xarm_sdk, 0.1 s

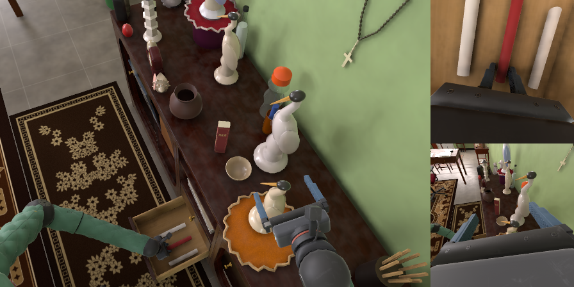R 524 -436 1233, 81 45 -37, 55 -80 24, 110. L 515 -99 115, 26 -27 -93, -71 -71 0, 29. Camera 201 -327 1937, 48 9 -87, 31 -95 7
right.set_servo_cartesian([523.8, -436.2, 1232.6, 147.1, -63.8, 64.9])
right.set_gripper_position(850)
left.set_servo_cartesian([514.7, -98.6, 114.7, 179.8, -22.1, -45.0])
left.set_gripper_position(228)

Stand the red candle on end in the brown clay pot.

left.set_servo_cartesian([514.8, -98.5, 114.9, 179.8, -22.2, -45.0])
left.set_gripper_position(0)
